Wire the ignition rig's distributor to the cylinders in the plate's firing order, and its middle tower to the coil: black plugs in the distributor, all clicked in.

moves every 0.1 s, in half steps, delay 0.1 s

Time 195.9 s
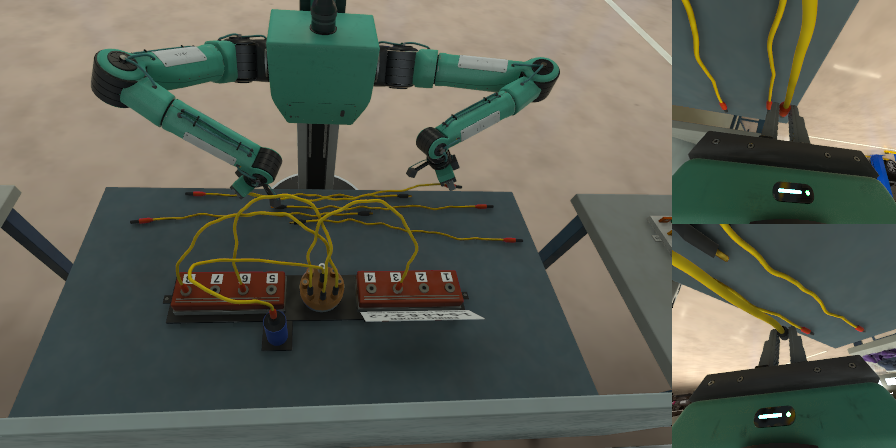C555 R441714430460588527444500417015e379625440 L610714445547588503494500600015e660649498

R506454502473500460500 L485454489497500548500
R510462501473500460500 L477460482497498548500
R512464497473502460500 L474464476496496550500
R515470491473504462500 L470472468496492550500
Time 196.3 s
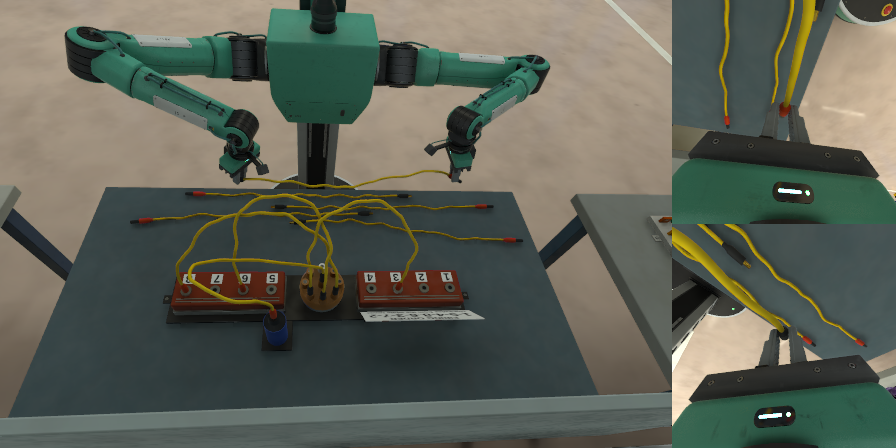C555 R443704430489599507443500418015e361627457 L606705442511599501493500600015e662655511

R519478485473506462500 L469476460494488550500
R522484479475508462500 L467484456493484546500
R522488474473510464500 L468488450493482546500
R522492470472510466500 L468492446491480543500
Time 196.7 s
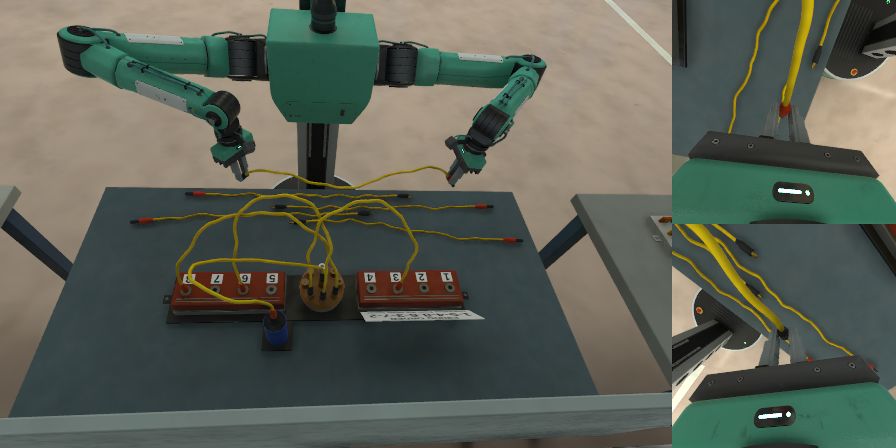C555 R447700427515598489440500420015e353633466 L600701434479598497484500599015e662657513

R527496466472510468500 L466496443489476541500
R529498458472514468500e489522517 L462498437487474541500
R534498452474516470500 L457498431485470539500
R546498445476516476500 L445500424484466533500
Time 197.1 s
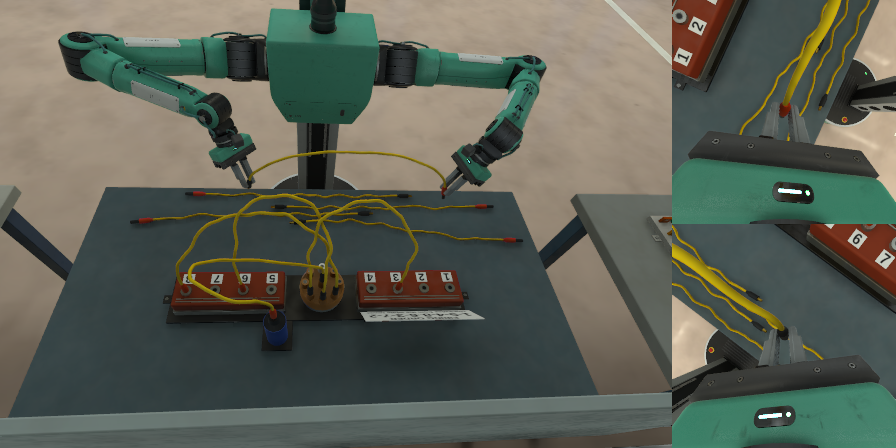C555 R453699418536588467432500426015e348640473 L592700420451585483467500595015e662657512

R556498440479518480500 L434502419486464525500e492470447
R569498437485520487500 L420502416491462517500e488460421
R575498437492518493500 L414502418493462508500
R581498436496518498500 L409506423496462504500
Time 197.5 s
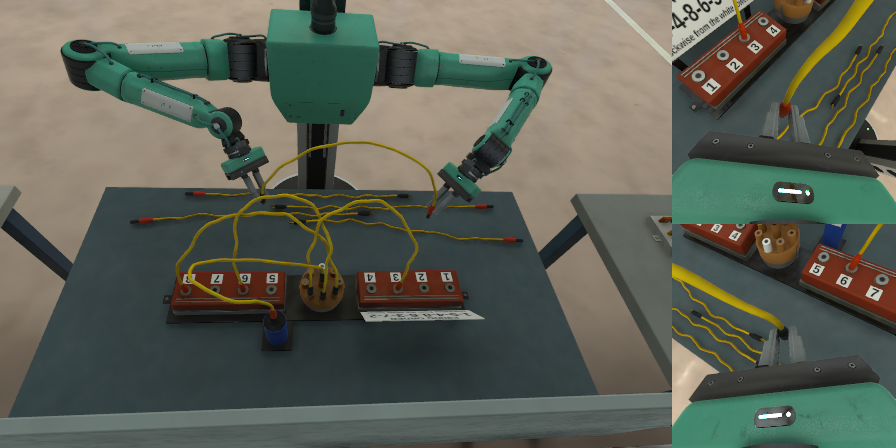C555 R465699405542576450423500436015e355639460 L579700402443572461443500582015e661652501

R583498432498520500500 L409504427498462502500
R587498430498520500500e607484403 L409504431500462500500
R589498428498520500500e610486414 L411506431500464500500
R587498428500518500500e612492426 L416504436498464500500
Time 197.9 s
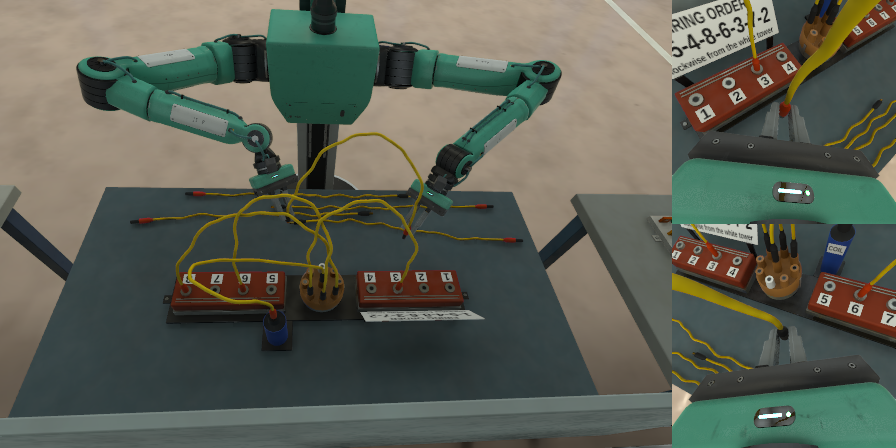C555 R486699388534574442414500449015e382635434 L558702382458571444419499559015e648639468

R586496426500518500500e611498436 L423504434498464500500
R578502421498518500500e606506446 L439506429498466500500
R574506413498516500500e602512453 L453508422498468500500
R567510411500512500500e593518463 L467512425500476500500
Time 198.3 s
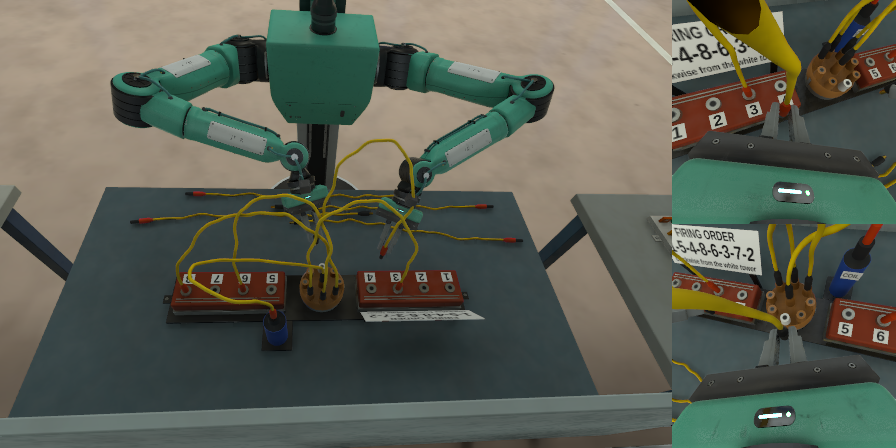C555 R505700370526574438408500462015e405636422 L544704366474571434407500536015e631639447

R558512418500508500500e582524470 L477514436500486500500
R540518441e562524478 L485518457498494500500
R523524466 L492522477498496500500
R509514487 L495514492
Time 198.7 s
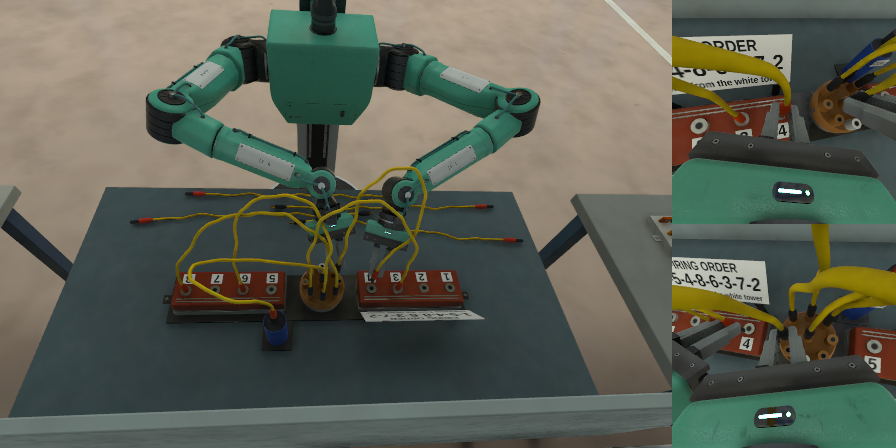C555 R516704354523574437406500466015e418640417 L539708353481571432404499527015e623641440

R502504498 L496504500
hold
hold
hold
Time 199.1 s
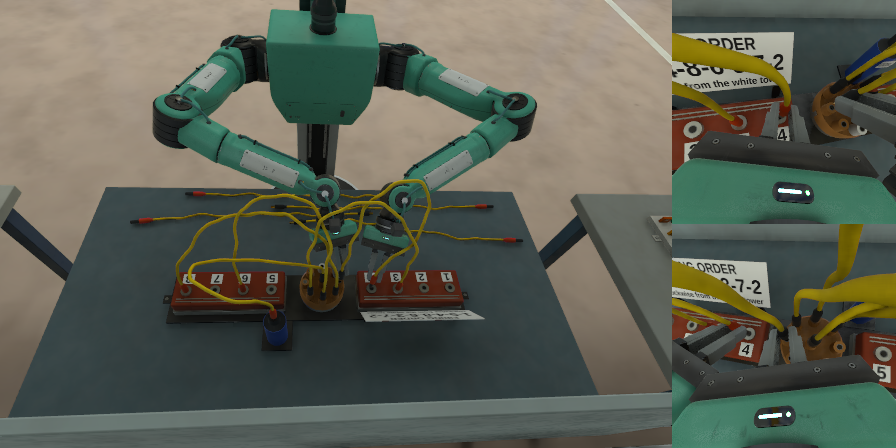C555 R517705353523574437406500466015e419641417 L539709353481571432404500526015e623642439

R496504502 L502500500
R496512502 L504502500
R498514504 L502504502
R500512504 L500506504
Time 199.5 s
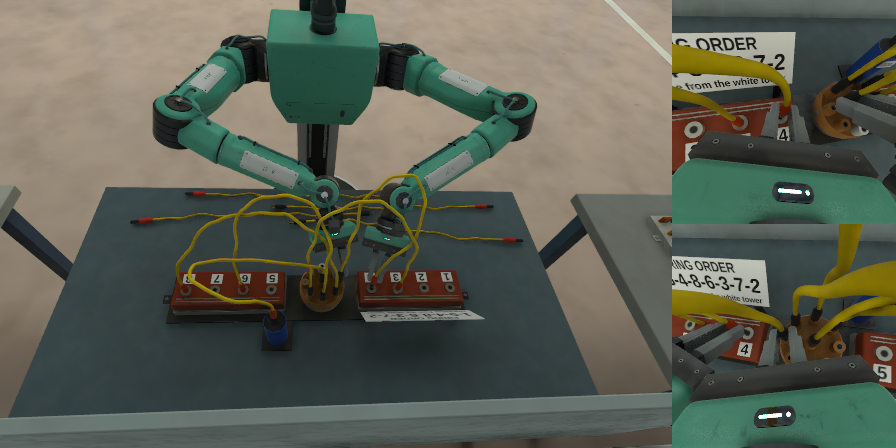C555 R517707353523574437406500466015e419642416 L540710352481571432404500526015e623643439

R500512502 L498508504
R498512502 L498510502
R498510502 L498516502
L500520502
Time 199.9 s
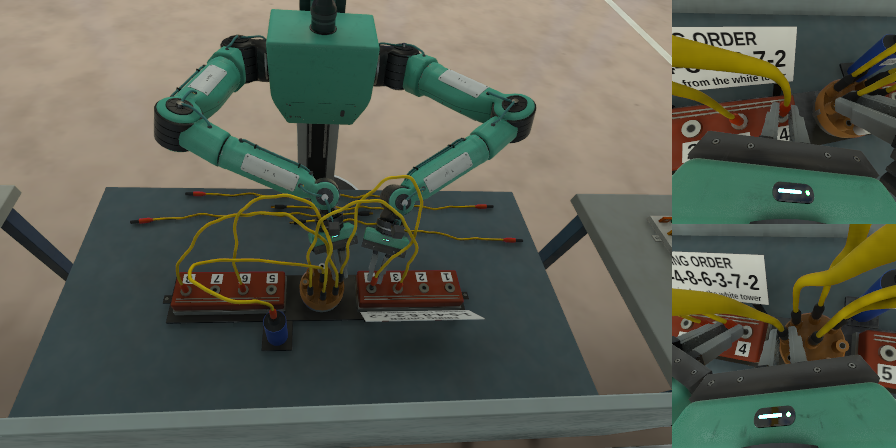C555 R517709353523574437406500466015e419643416 L540712353481571432404500526015e623644439

L498516502
L498508502
hold
hold
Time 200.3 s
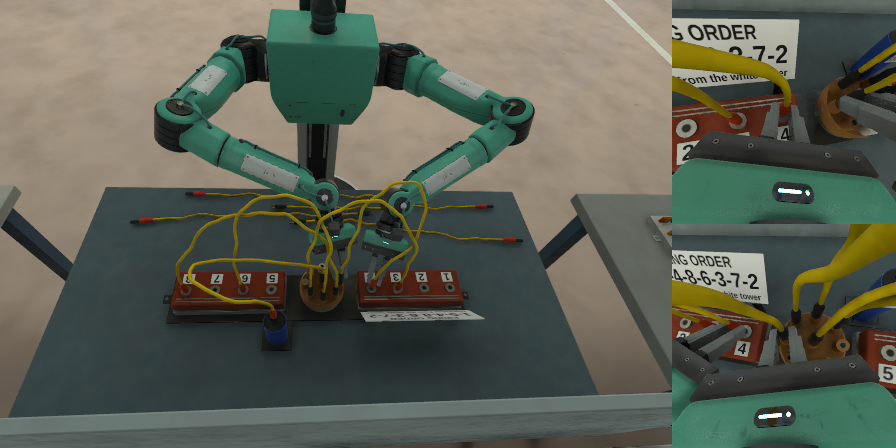C555 R517709353523574437406500466015e419643416 L540715352481570431404500526015e623646439

hold
R498512502 L498512502
R498520502504500500500 L500522502502500498500
R498526502506500502500 L500530502504500498500
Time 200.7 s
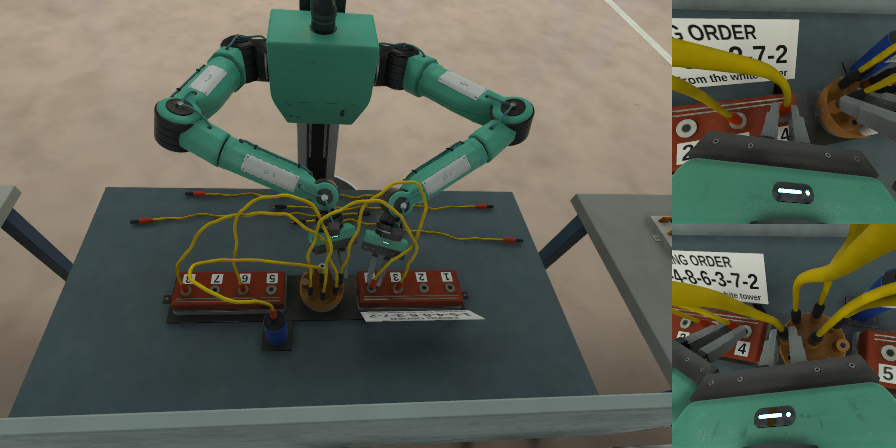C555 R517710353523574436406500466015e419644416 L540715353481570431404500526015e623646439

R498528502506500502500 L500532502506500498500
R498532502508500503500e510510497 L500532504508500499500
R498538502 L500540504510500497500
R498542502510500503500 L500546504
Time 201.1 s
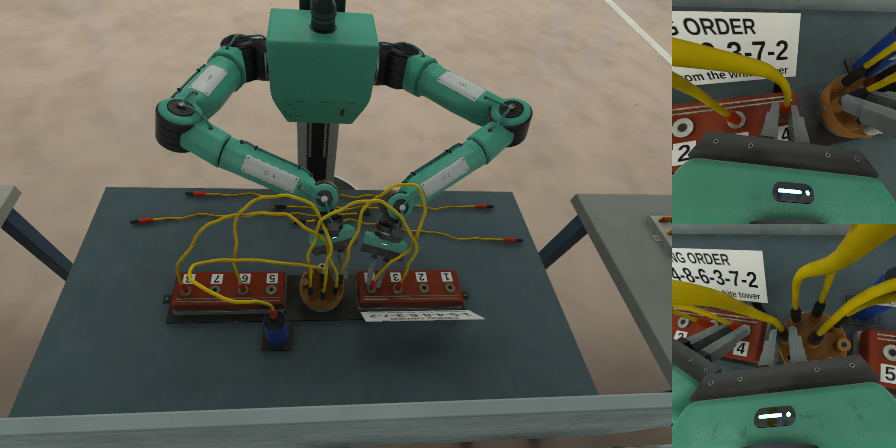C555 R517711353523574437406500466015e419644416 L540717353481570431404500526015e623648438

R498540502 L500550504512500497500
R498538502 Le489504491
hold
hold
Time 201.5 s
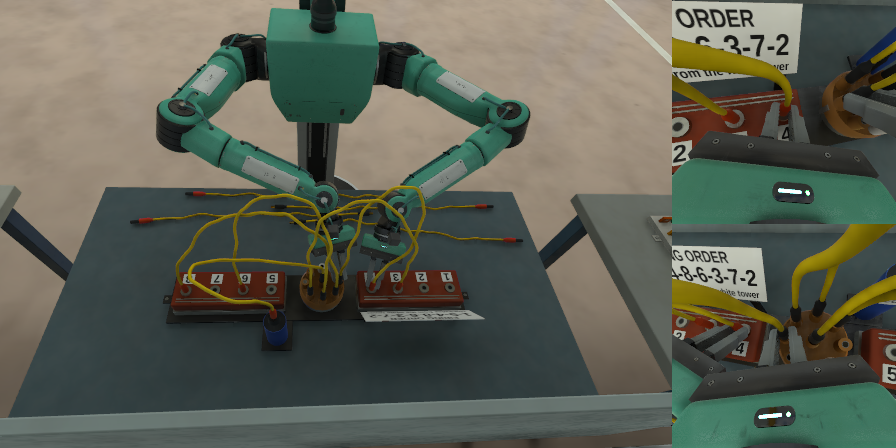C555 R517712353523574437406500466015e419645416 L540719352482571432403501526015e622648437

hold
R498524502506500502500 L500522504506500500500
R498510502504500502500 L500510502502500502500
R498502502502502500500 L500500502500500502500
R498494500 L500494502
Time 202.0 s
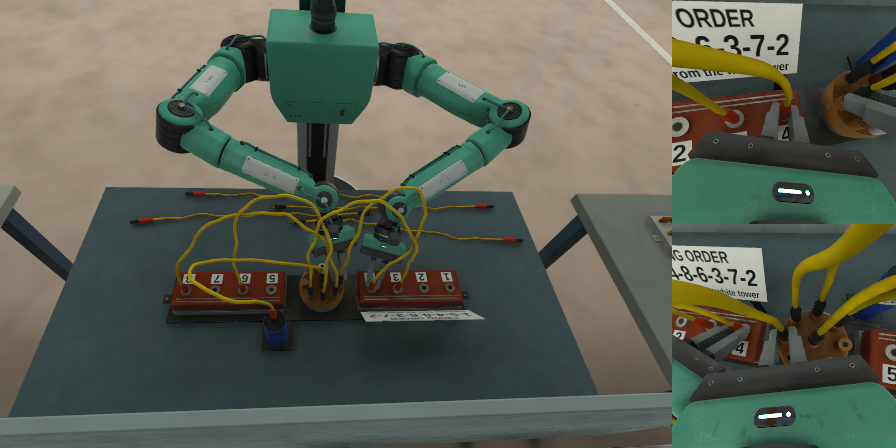C555 R517712353523574437406500466015e419645416 L540719352482571432403500526015e622648438

R498494500500500500500 L500492502
hold
L500492502498500500500
hold
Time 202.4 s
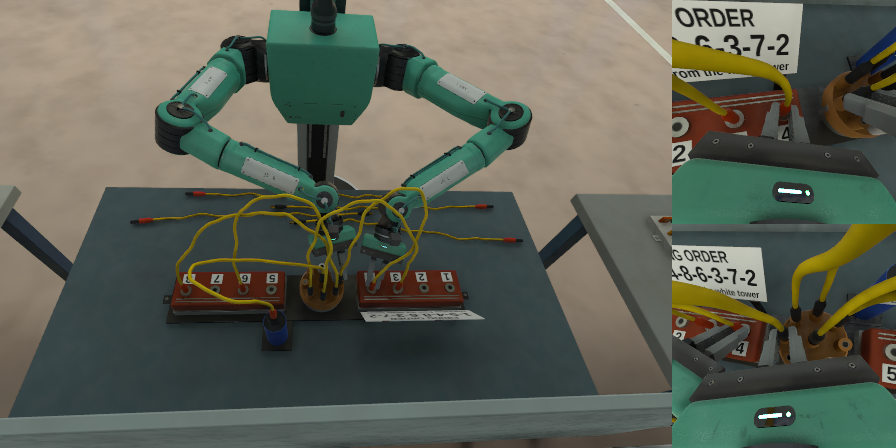C555 R517712353523574437406500466015e419645416 L540719352481571432404500526015e623648438

hold
hold
hold
hold
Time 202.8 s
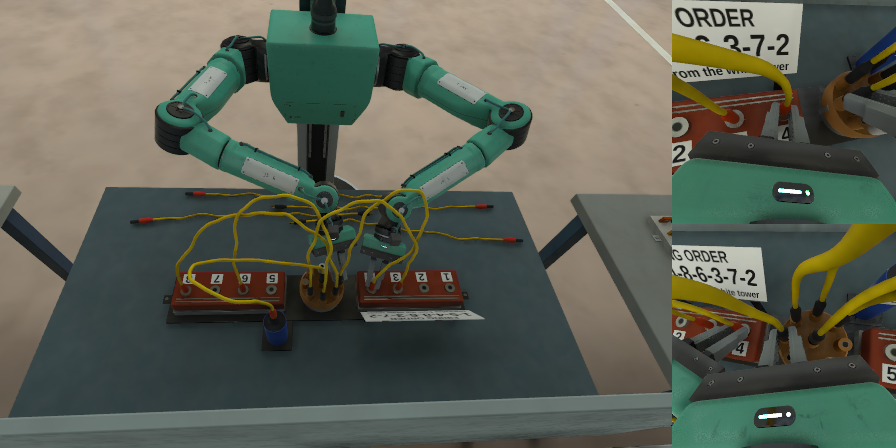C555 R517712353523574437406500466015e419645416 L540719352481571432404500526015e623648438

hold
R498496504500500500500 L500496504500500500500
hold
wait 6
R498498504500500500510 L498496504500500500510
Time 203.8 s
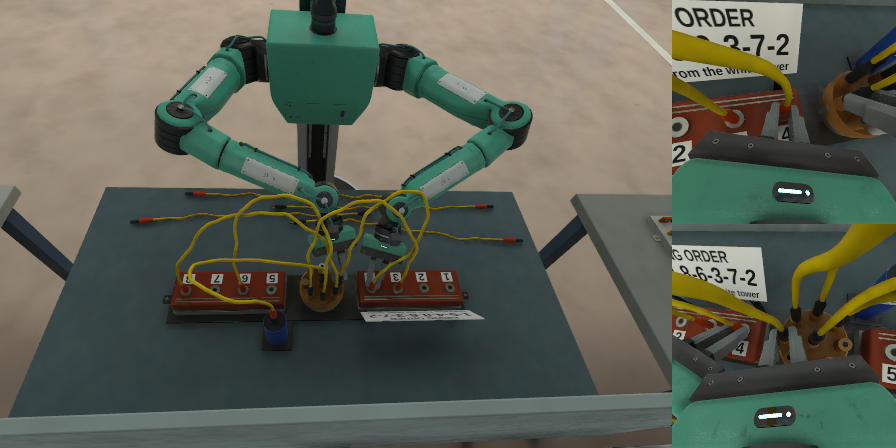C555 R517712353523575437406500466015e419645416 L540719352481571432404500526015e623648438

R498498504500500500508 L498496504500500500508
hold
L500502502
R498496504 L500500504
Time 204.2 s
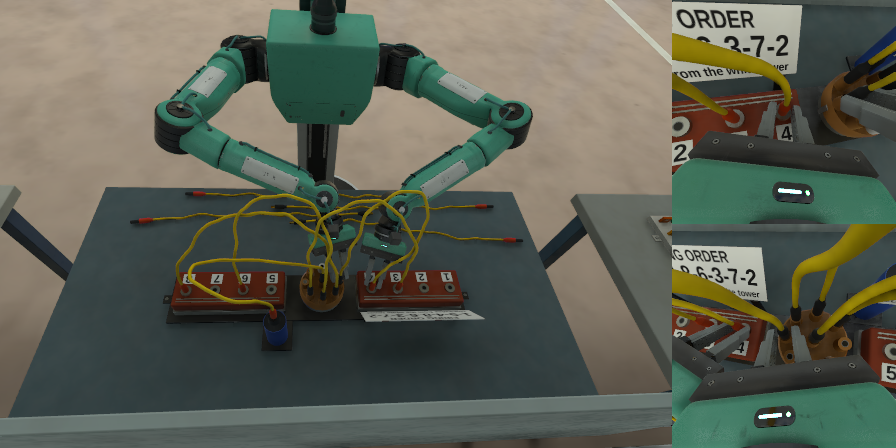C555 R517711353523574437406500466023e418645416 L540718353481571432404500526023e623648438

R490484525 L504486524
R482470553504496502506 L511472549500504498506
R476462580514484507500e459462517 L515462575510512495500
R467462598525474512500e450456522 L515462593521520491500
